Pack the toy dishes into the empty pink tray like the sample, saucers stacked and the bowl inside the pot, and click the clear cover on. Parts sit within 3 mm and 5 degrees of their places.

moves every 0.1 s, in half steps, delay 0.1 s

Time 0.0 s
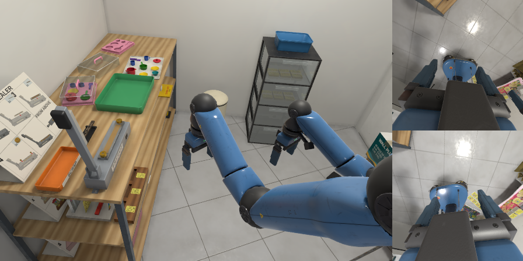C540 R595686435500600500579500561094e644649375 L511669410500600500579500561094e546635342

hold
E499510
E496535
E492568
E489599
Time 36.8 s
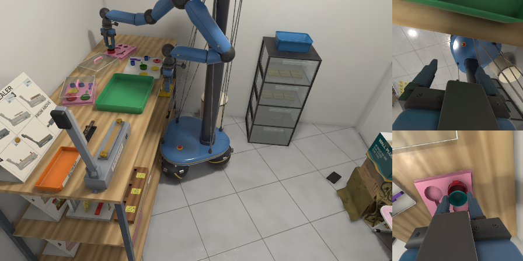C540 R350707725500600500406500534044e430646715 L469712601500600500509500600094e548650593

hold
hold
hold
R503512501
R503524501
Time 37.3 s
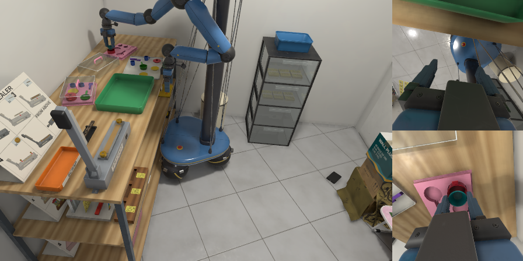C540 R350708725500600500406500534044e429645715 L469712601500600500509500600094e548650593

R503524501
R500518500500500500510
R500510500500500500507
hold
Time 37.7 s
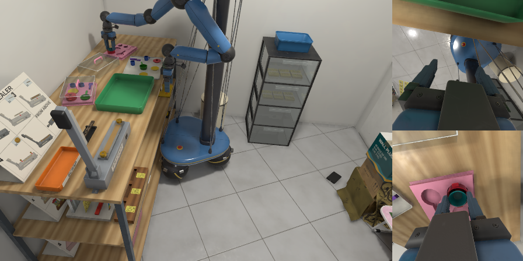C540 R350713725500600500406500534044e429645715 L469712601500600500509500600094e548650593

R500500500
hold
hold
hold
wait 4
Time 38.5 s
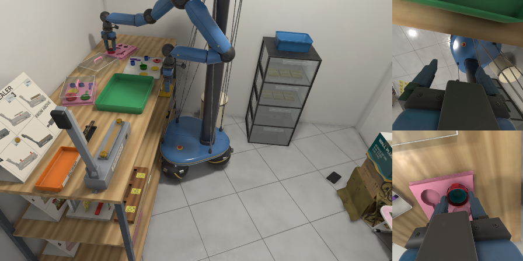C540 R350713725500600500406500534051e429645715 L469712601500600500509500600094e548650593

R502498499
hold
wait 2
R506482498
R515468490500500500503
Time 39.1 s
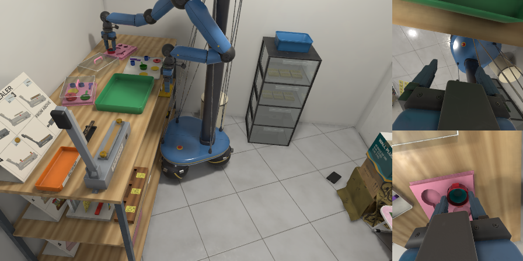C540 R351713725500600500406500534051e429645715 L469712601500600500509500600094e548650593

R545474467500492500500
R577488444500484500509
R594498433500476500500
R599500429500472500505
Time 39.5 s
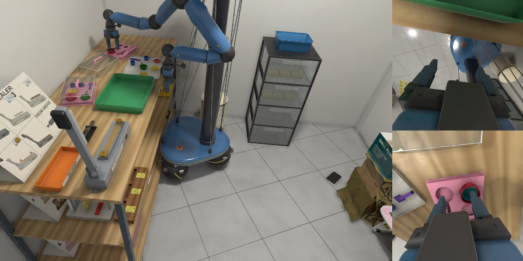C540 R360707718500600500404500528060e440655711 L468712601500600500509500600094e548650593

R598500427499468498500
R598502427499466498500
R599502429499466498500
R599502429499466498500
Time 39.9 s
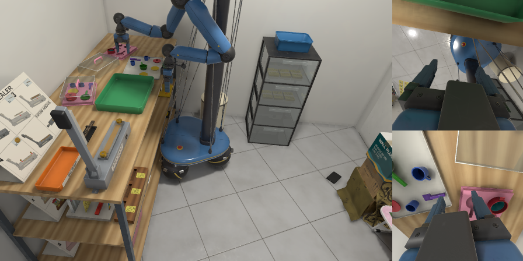C540 R381707701499600500400499505065e459667705 L469712601500600500509500600094e548650593

R600504428499466498500
R599506429499468498500
R595508430499470498500
R588508435499476498500
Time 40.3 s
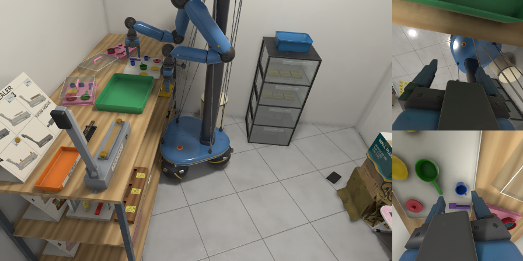C540 R405708684499600500403499477065e481673702 L469712601500600500509500600094e548650593

R568508449499484498500
R545506467499490498500
R521504483
R507502495497498499500
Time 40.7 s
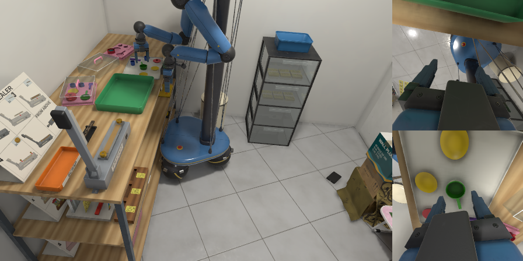C540 R418709674500600501406500467065e488674703 L469712601500600500509500600094e548650593

hold
R500500500500500500500
hold
R499502498
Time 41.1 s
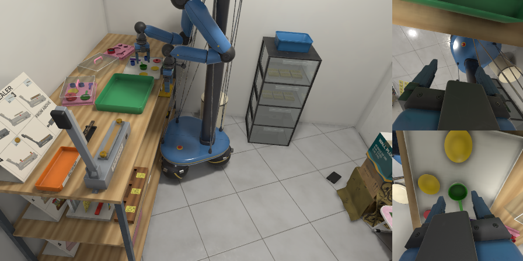C540 R419710674500600500406500466065e489674704 L469712601500600500509500600094e548650593

R499518498
R500534500
R500534500
R500526500
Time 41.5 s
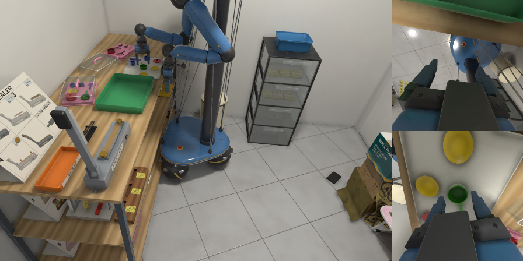C540 R418715673500600500406500466065e490674704 L469712601500600500509500600094e548650593

R502514499
hold
R500500500
R500500500500498500483
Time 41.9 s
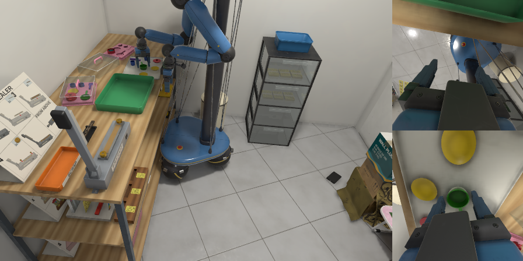C540 R419717673500600500406500466065e490675704 L469712601500600500509500600094e548650593

hold
hold
hold
hold
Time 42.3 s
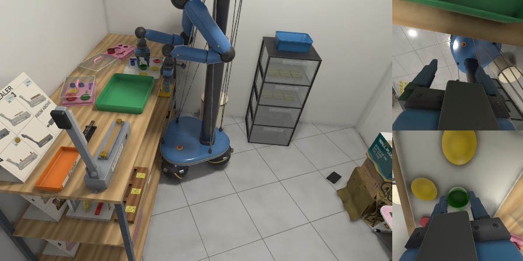C540 R419717673500600500406500465053e490675704 L469712601500600500509500600094e548650593

hold
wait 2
R497478503500502500500
R489458511500504500500
R463460532500514500500
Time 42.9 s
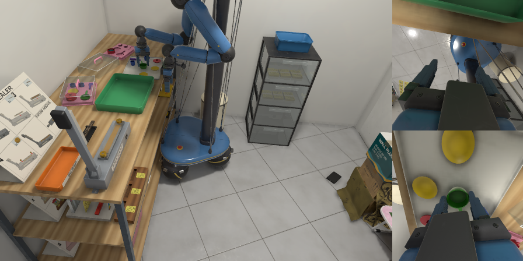C540 R418714674500600500406500466053e490674704 L469712601500600500509500600094e548650593

R436470556500524500500
R420478570500530500500
R414484575502534499500
R412490576502538499500
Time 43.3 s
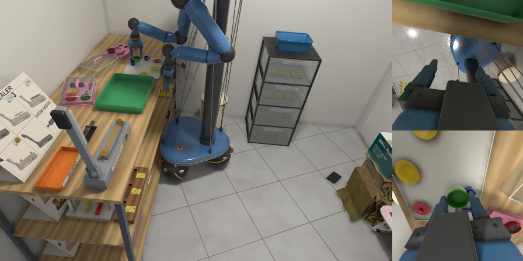C540 R401708689501600499401500488053e476672703 L469712601500600500509500600094e548650593

R412496576501540502500
R412498576501540502500
R414498575503538501500
R415500574503534501500
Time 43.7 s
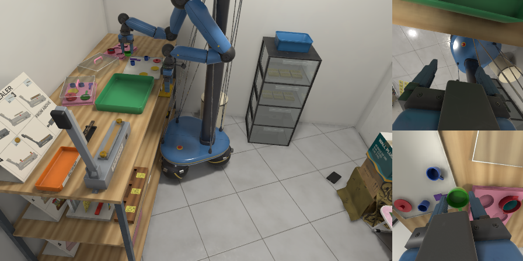C540 R385707704501600499401501514053e464669705 L469712601500600500509500600094e548650593

R421500568501528502500
R439498552501520502500
R459498533501512502500
R481500516
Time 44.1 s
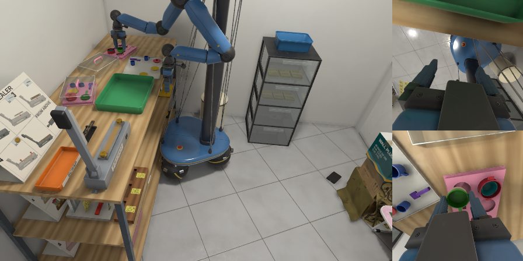C540 R369707718500600499406500533053e447661711 L468712601500600500509500600094e548650593

hold
hold
hold
hold
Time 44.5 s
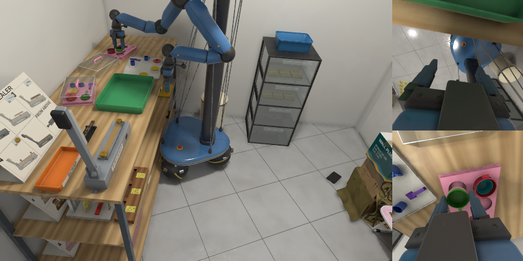C540 R368707719500600500406500534053e447660711 L469712601500600500509500600094e548650593

hold
R499516498
R499532498
R500536500
R500534500
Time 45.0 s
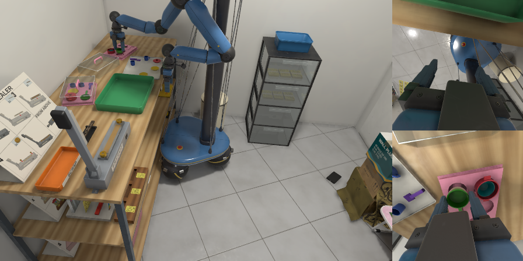C540 R368711718500600500406500534053e447661711 L469712601500600500509500600094e548650593

R500526500
R500518500500500500510
R500508500500500500507
R500502500
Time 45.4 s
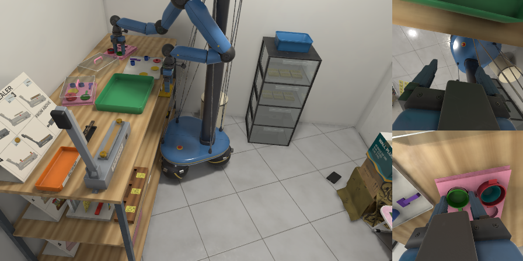C540 R368717718500600500406500534053e448661711 L469712601500600500509500600094e548650593

hold
hold
hold
hold
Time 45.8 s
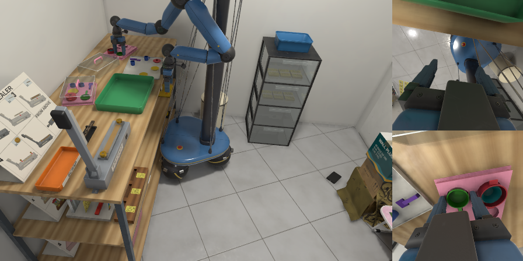C540 R368717718500600500406500534060e448661711 L469712601500600500509500600094e548650593

hold
R503478497
R512460493500500500503
R543464472
R577478450502500499506
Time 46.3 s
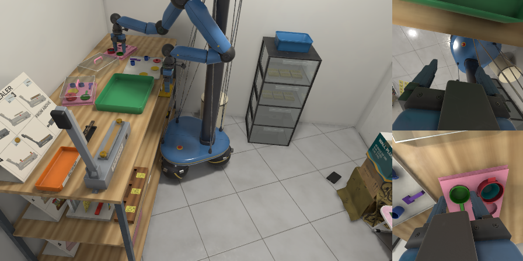C540 R370712717500600500406500534060e449661711 L468712601500600500509500600094e548650593

R596490438
R602496436500500500509
R603500435
R603502435
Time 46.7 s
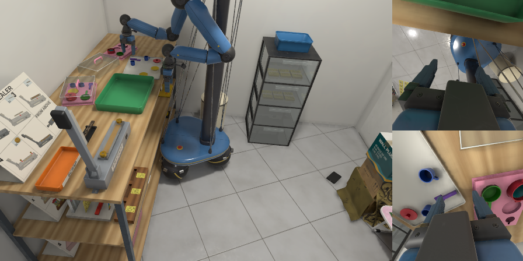C540 R394709701499600501406499534069e471671705 L469712601500600500509500600094e548650593

R603502435
R603502433499502498500
R605502433
R603502433
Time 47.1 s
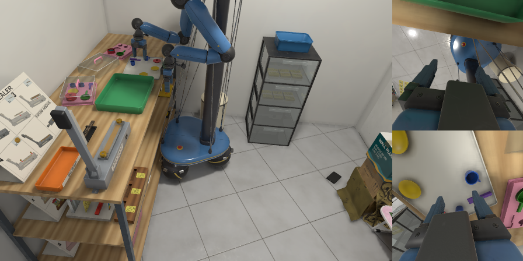C540 R413709688499600501406499534069e486674704 L469712601500600500509500600094e548650593

R600502437
R593502442
R572502454
R548502470
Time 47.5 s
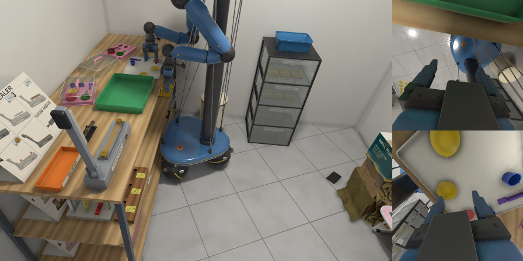C540 R435710674499600501406499534069e503674710 L469712601500600500509500600094e548650593

R524500484
hold
hold
hold
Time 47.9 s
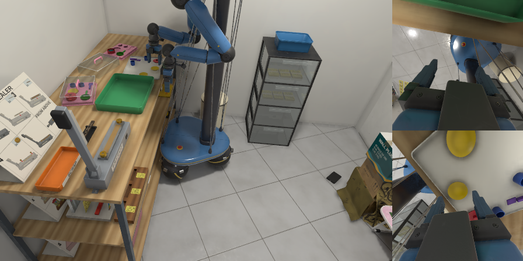C540 R438710672500600501406499534069e504674711 L469712601500600500509500600094e548650593

R500514500
R500528500
R501534502499500498500
R501534502
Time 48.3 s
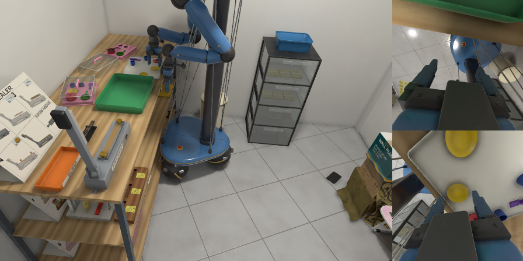C540 R438715672500600500406500534069e505674712 L469712601500600500509500600094e548650593

R500528500
R500518500
R500508500
hold
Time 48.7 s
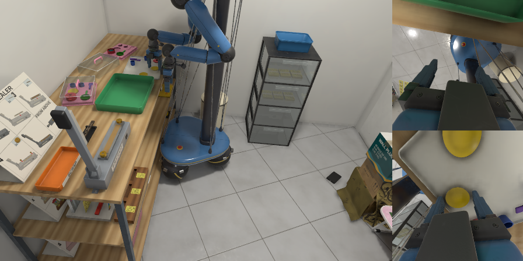C540 R438719672501600500406500534069e506674712 L469712601500600500509500600094e548650593

hold
R500500500500500500483
hold
hold
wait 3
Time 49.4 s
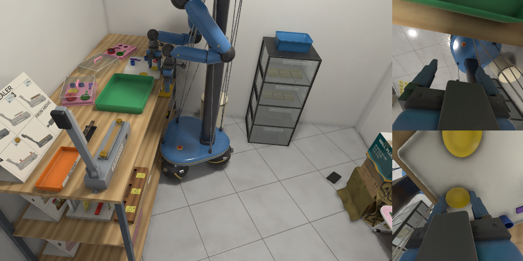C540 R438719672501600500406500534057e506674712 L469712601500600500509500600094e548650593

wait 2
R495474504
R484452513
R453454538
R421468566500500500500
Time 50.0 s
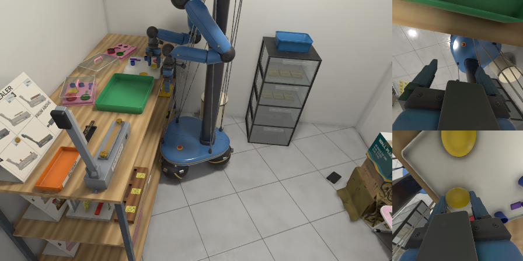C540 R436713674500600500406500534057e502674710 L469712601500600500509500600094e548650593

R404484579
R400496583
R398498584
R398496586
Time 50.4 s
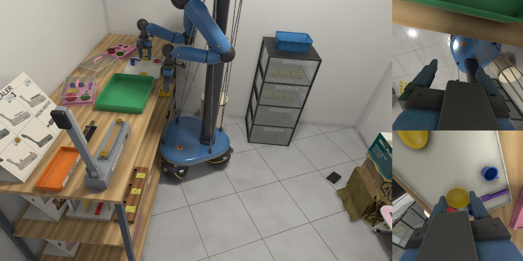C540 R415710692501600499406501534057e487674705 L469712601500600500509500600094e548650593

R398496586
R398498584
R398500584
R398500584
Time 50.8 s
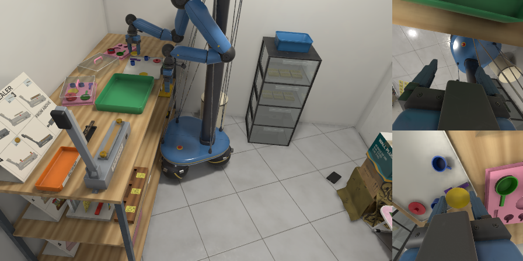C540 R393709711501600499406501534057e467670708 L469712601500600500509500600094e548650593

R398498584
R398498584
R400500583
R405500576
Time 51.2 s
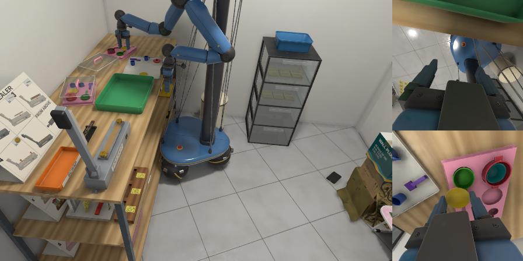C540 R373709727501600499406501534057e451662714 L469712601500600500509500600094e548650593

R427498559
R450498541
R474498521
hold
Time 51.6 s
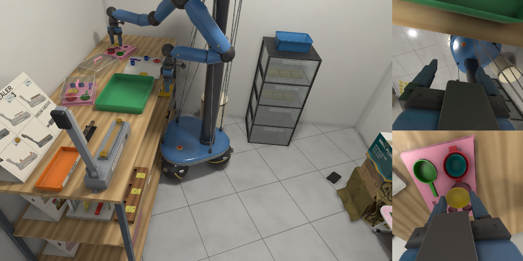C540 R357709741501600499406501534057e434649722 L468712601500600500509500600094e548650593

hold
hold
hold
hold
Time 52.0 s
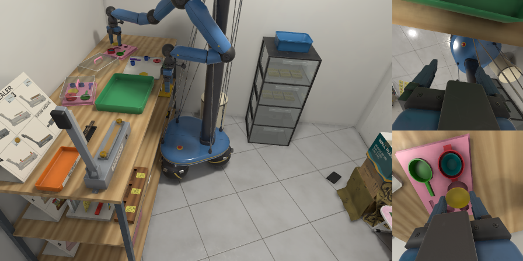C540 R356709742500600500406500534057e434648722 L469712601500600500509500600094e548650593

R499516498
R499530498501500502500
R502530499
R503526501
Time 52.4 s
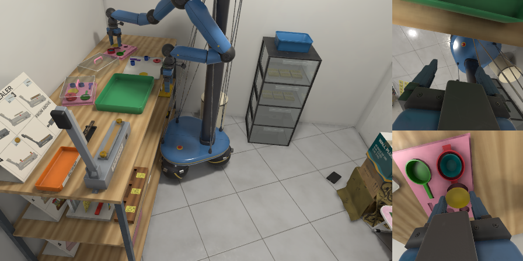C540 R356713741500600500406500534057e434648722 L469712601500600500509500600094e548650593

R500522500
R500516500500500500510
R500508500500500500507
hold
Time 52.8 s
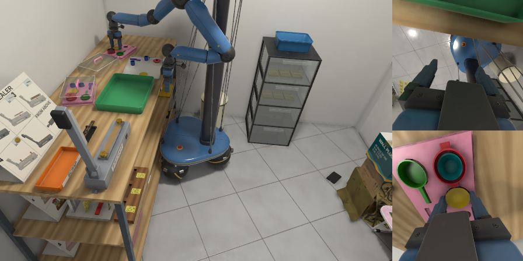C540 R356718741500600500406500534058e433648722 L469712601500600500509500600094e548650593

hold
hold
hold
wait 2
R503478497
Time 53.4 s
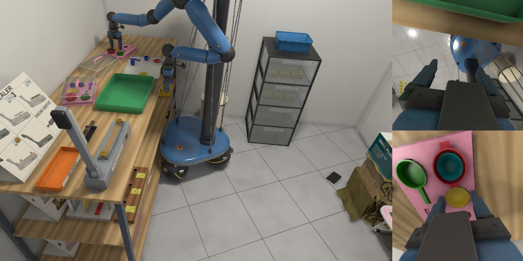C540 R356718742500600500406500534064e433648722 L469712601500600500509500600094e548650593

R508458488
R531462458
R556476424499500498503
R569488404
